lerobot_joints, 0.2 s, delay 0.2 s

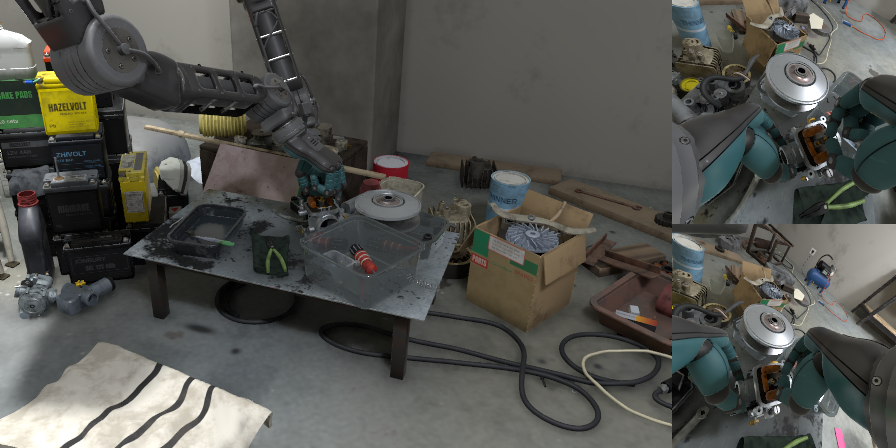R joints 21 -1 -59 59 -21 -66 87, 488 11 101, 1 -1 -100, 94 -35 1, 0, tips 18 38 107, 19 53 108, 6 43 74, -10 40 65. L joints 58 15 -137 52 57 10 116, 477 64 58, -28 -70 -66, -89 -8 46, 17, tips 15 -24 125, 15 -69 125, 7 -43 68, -10 -41 61. Torso joints 10. Base. Camera 459 -1126 639, 4 89 -46, 100 -4 2
{"right_j1.pos": 21.3, "right_j2.pos": -1.3, "right_j3.pos": -58.9, "right_j4.pos": 59.4, "right_j5.pos": -21.3, "right_j6.pos": -65.6, "right_j7.pos": 86.7, "right_grip.pos": 0, "right_thumb_x.pos": 17.8, "right_thumb_y.pos": 37.5, "right_thumb_z.pos": 106.6, "right_index_x.pos": 19.3, "right_index_y.pos": 53.1, "right_index_z.pos": 108.1, "right_middle_x.pos": 6.4, "right_middle_y.pos": 43.2, "right_middle_z.pos": 73.7, "right_ring_x.pos": -9.8, "right_ring_y.pos": 40.4, "right_ring_z.pos": 65.3, "left_j1.pos": 57.8, "left_j2.pos": 14.7, "left_j3.pos": -137.2, "left_j4.pos": 51.8, "left_j5.pos": 56.7, "left_j6.pos": 9.5, "left_j7.pos": 116.1, "left_grip.pos": 18, "left_thumb_x.pos": 14.8, "left_thumb_y.pos": -23.8, "left_thumb_z.pos": 124.7, "left_index_x.pos": 15.0, "left_index_y.pos": -69.0, "left_index_z.pos": 124.7, "left_middle_x.pos": 6.7, "left_middle_y.pos": -43.4, "left_middle_z.pos": 67.8, "left_ring_x.pos": -10.0, "left_ring_y.pos": -41.4, "left_ring_z.pos": 61.1, "t1.pos": 9.6, "forward.pos": 0.0, "left.pos": 0.0, "turn_left.pos": 0.0}

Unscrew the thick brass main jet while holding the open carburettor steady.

{"right_j1.pos": 21.4, "right_j2.pos": 0.2, "right_j3.pos": -60.7, "right_j4.pos": 60.1, "right_j5.pos": -19.7, "right_j6.pos": -63.2, "right_j7.pos": 85.2, "right_grip.pos": 0, "right_thumb_x.pos": 19.8, "right_thumb_y.pos": 55.5, "right_thumb_z.pos": 94.6, "right_index_x.pos": 22.3, "right_index_y.pos": 36.1, "right_index_z.pos": 96.1, "right_middle_x.pos": 6.4, "right_middle_y.pos": 43.2, "right_middle_z.pos": 68.4, "right_ring_x.pos": -9.8, "right_ring_y.pos": 40.4, "right_ring_z.pos": 60.0, "left_j1.pos": 57.5, "left_j2.pos": 14.8, "left_j3.pos": -136.8, "left_j4.pos": 51.8, "left_j5.pos": 56.7, "left_j6.pos": 9.4, "left_j7.pos": 115.7, "left_grip.pos": 3, "left_thumb_x.pos": 13.7, "left_thumb_y.pos": -28.0, "left_thumb_z.pos": 123.9, "left_index_x.pos": 15.4, "left_index_y.pos": -66.1, "left_index_z.pos": 124.2, "left_middle_x.pos": 6.7, "left_middle_y.pos": -43.5, "left_middle_z.pos": 67.8, "left_ring_x.pos": -9.9, "left_ring_y.pos": -40.9, "left_ring_z.pos": 61.3, "t1.pos": 10.0, "forward.pos": 0.0, "left.pos": 0.0, "turn_left.pos": 0.0}
